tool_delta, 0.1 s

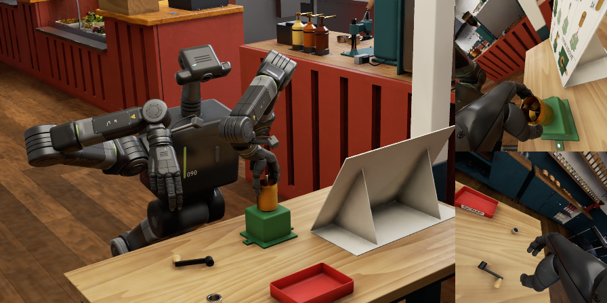R -175 692 1644, 0 100 0, 20 0 -98, 47, tips 15 16 124, 24 78 126, 7 78 126, -10 40 66, -21 39 60. L 63 743 1825, 0 100 0, -57 0 -82, 58, tips 14 -11 124, 23 -85 126, 6 -84 126, -10 -43 56, -22 -41 51. Base. Camera 1736, -2 33 94, 100 6 0

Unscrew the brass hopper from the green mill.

R501500500500500500501t500500500i500500500m500500500r500500500l500500500 L500500500500500524513t500506500i500494500m500494499r500502505l500502504 B500500500
